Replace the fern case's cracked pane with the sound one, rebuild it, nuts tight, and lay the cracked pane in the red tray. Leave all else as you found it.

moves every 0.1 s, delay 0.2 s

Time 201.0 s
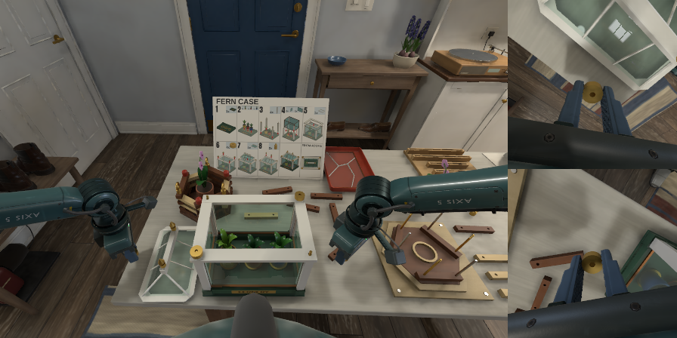C542 R554635325500600500428500431024e611542294 L424643331500600500553500415023e379555279 E500542

R500448501499448500500e506476489 L526474511501458501500
R500448501500448500500 L527475512501458502500
R499449501500447501500 L528475512500458501500
R497453499499448501500 L529476512500457501500
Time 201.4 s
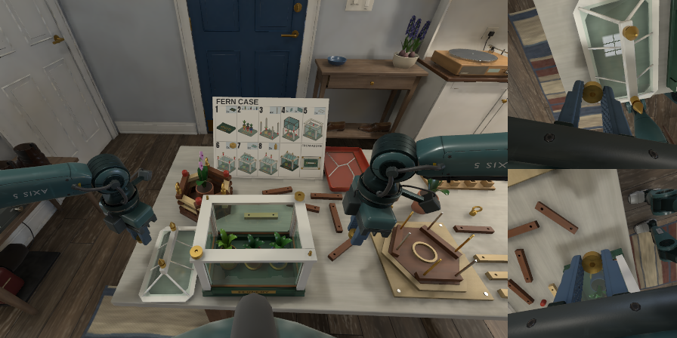C542 R554612325500600500499500400024e615531289 L434631334500600500593500463023e382552284 E500542

R493457498499449500500 L528476513501458501500
R486465495500448500500e492485503 L528476513501458501500
R477473491500448500500 L528476512501458501500
R469483488500449500500 L529475512501458501500
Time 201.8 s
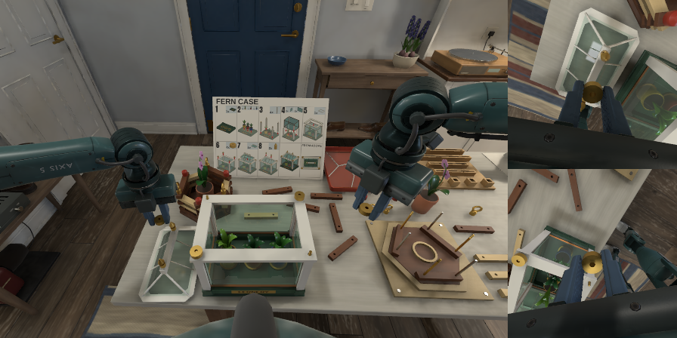C542 R552589324500600500577500436024e615523286 L447619340500600500594500533023e391549294 E500542

R463492485499449501500 L528476513501458501500
R462503485499449501500e477497521 L528476513501458501500e523489517
R466512486500449501500e476501521 L527477512501458501500e523488515
R475524489500449501500e484510518 L525481510501460501500e522491513
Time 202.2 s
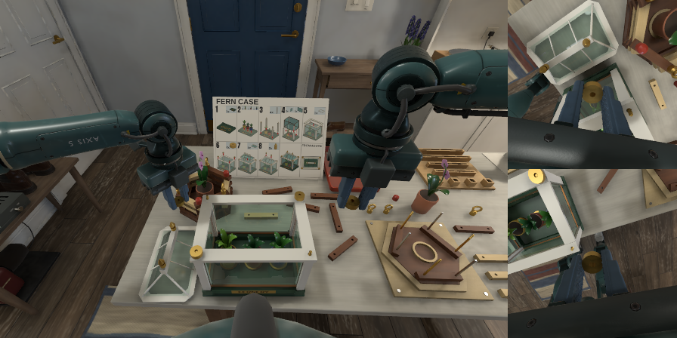C542 R540582319500600500600500499024e609520291 L458609345500600500562500578023e398547300 E500542

R484533493500450501500e489517515 L522487509501462500500e520494511
R493537497500454501500 L517495507500465500500
R498535498500462501500 L511502505500470500500
R500525499500476501500 L506506502501481501500
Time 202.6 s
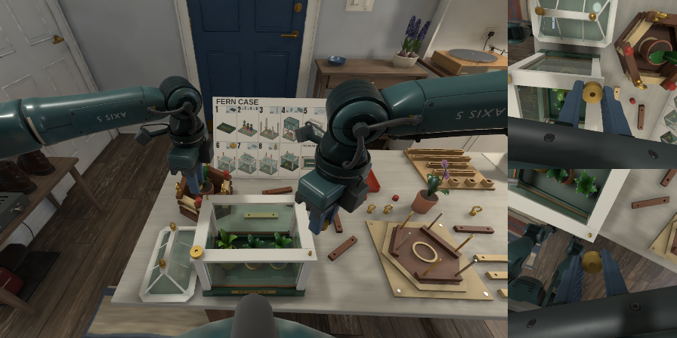C542 R528594314500600500566500575024e600527300 L470601350500600500500500600023e409543307 E500542

R500513500500489500500 L502507500501492500500
R500505500 L500504500500498500500
hold
L500500500500500500500
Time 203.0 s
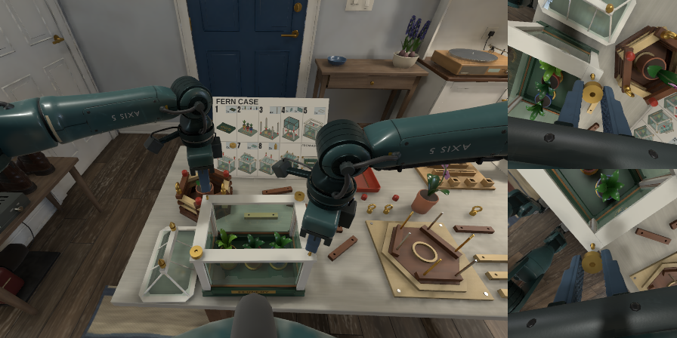C542 R528603314500600500540500592024e600531302 L473603350500600500476500597023e411544307 E500542

hold
R500500500 L500501500
R500507500500497500500 L500507500500497500500
R501514500500494500500 L500514500500495500500
R501515500500495500500 L500516500500495500500
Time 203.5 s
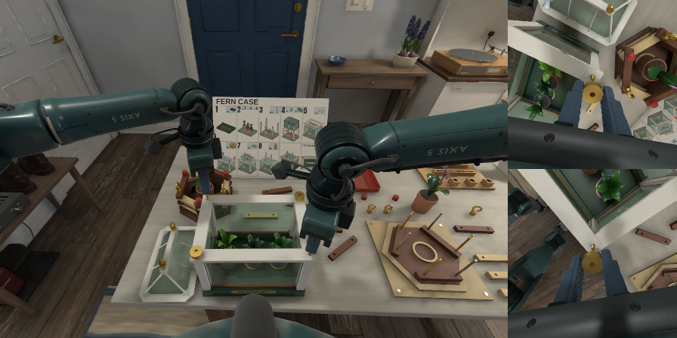C542 R528604314500600500540500592024e600531302 L472603351500600500475500597023e411544307 E500542

R501513500500497500500 L500513500500497500500
R500510500 L500509500
R500508500 L500507500
R500506500 L500506500
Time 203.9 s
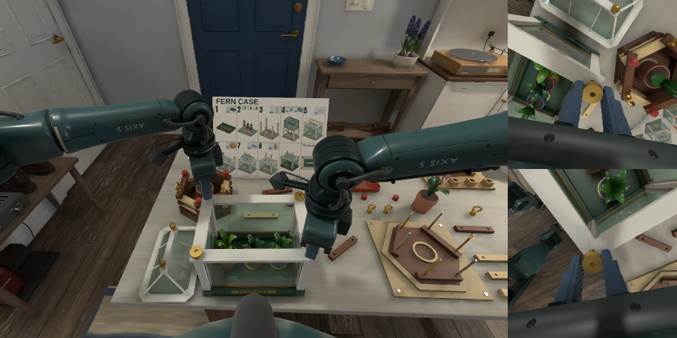C542 R528610314500600500533500594024e599534302 L473609351500600500469500595023e411547307 E500542

R500505500501503500500 L500506500500503500500
R500503500501523500500e500499500 L500503500500523500500
R500501500500544500500 L500501499499544499500
R500500500499553500500 L500501500499553499500
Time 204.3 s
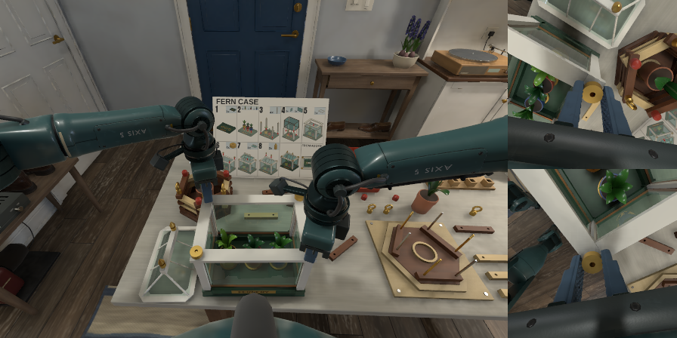C542 R528613314500600500535500594024e599536303 L473612351500600500471500596023e411549307 E500542

R501500500500554499500 L500501500499554499500
R501500500500555499500e500501500 L500501500498555499500
R501500500500555500500 L500501500498555499500
R501500500500555500500e501500499 L500501500498555499500
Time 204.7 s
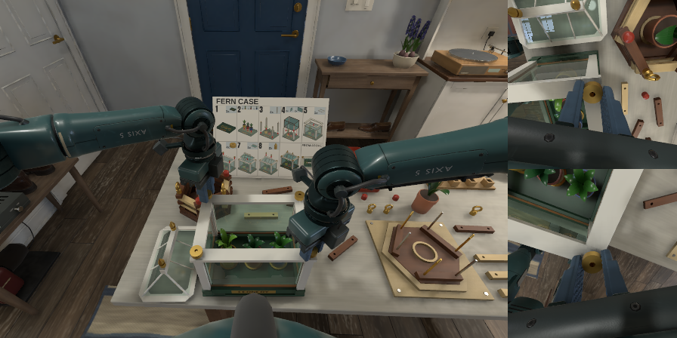C542 R528613314500600500593500537024e599537303 L473612351500600501551499586023e411548308 E500542

R501500500500555499500 L500501500498555499500
R501500500499555499500 L499501500499555499500e501496501
R501500500499555499500 L500501500499555499500
R501500500500555499500 L500501500499555499500
